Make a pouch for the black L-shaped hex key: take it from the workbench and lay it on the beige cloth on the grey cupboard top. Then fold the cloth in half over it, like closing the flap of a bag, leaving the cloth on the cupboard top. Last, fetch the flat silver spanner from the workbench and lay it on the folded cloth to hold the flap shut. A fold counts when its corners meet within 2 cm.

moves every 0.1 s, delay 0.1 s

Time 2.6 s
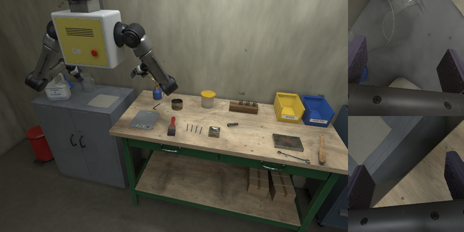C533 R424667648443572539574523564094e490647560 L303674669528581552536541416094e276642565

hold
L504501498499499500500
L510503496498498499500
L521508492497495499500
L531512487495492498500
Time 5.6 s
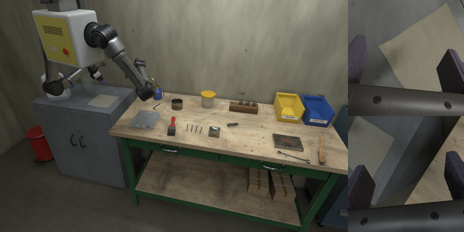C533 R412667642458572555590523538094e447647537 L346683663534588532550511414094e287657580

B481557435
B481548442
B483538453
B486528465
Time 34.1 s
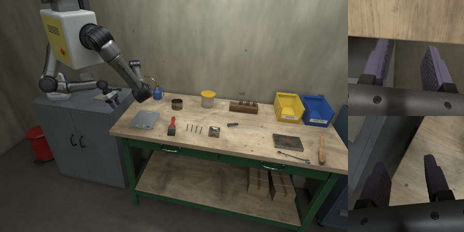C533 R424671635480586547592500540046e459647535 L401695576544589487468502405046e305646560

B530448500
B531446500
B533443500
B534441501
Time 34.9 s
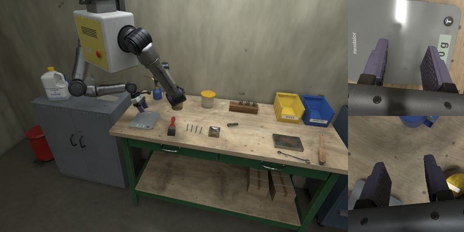C533 R477671621479586547592500540046e513647521 L454695563544589487468502405046e359646546

B538434501
B538433500
B539432500
B540432501
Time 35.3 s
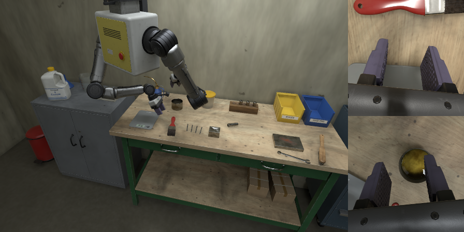C533 R508671613479586547592500540046e544647514 L485695555544589487468502405046e390646538

B540431501
B539431501
B539431500
B540431500
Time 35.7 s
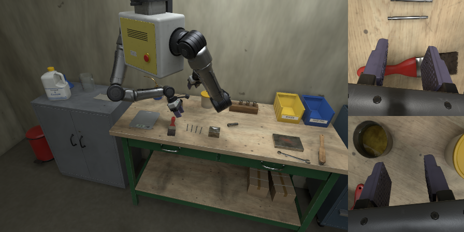C533 R536671606479586547592500540046e568647508 L513695548544589487468502405046e414646532

B540432500
B539432501
B538433501
B538434501
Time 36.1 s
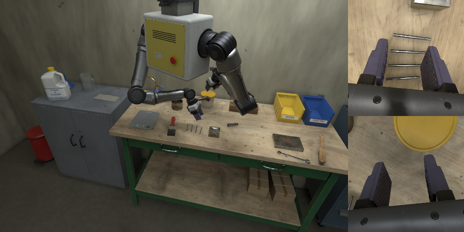C533 R572671597479586547592500540046e608647498 L549695539544589487468502405046e454646522

B537436500
B536436500
B535438501
B534440501
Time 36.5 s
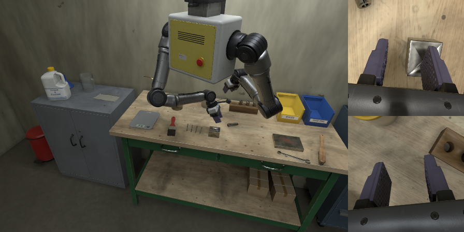C533 R601671590479586547591500540046e638647490 L579695531544589487468502405046e484646514

B533442501
R499500500 B532444500
B531446500
B529448500
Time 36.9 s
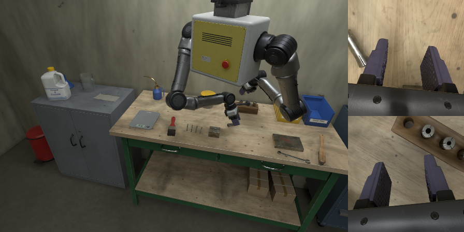C533 R628671583479586547591500541046e664647484 L606695524544589487468502405046e510646507

B528450501
B527453501
B525456500
B523459500
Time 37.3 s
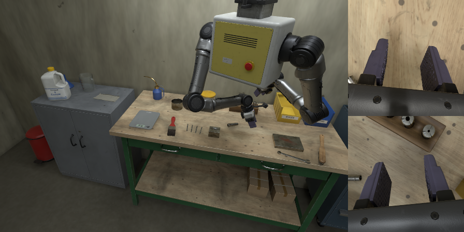C533 R651671577479586547591500541046e686647478 L629695519544589487469502405046e532646501

B521462500
B520465500
B518469500
B516472501
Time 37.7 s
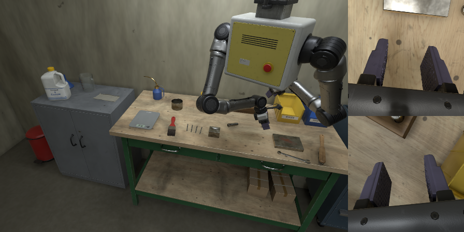C533 R668671573479586547591500541046e703647474 L646695514544589487469502405046e549646497

B514475501
B512478500
B510482500
B508486500
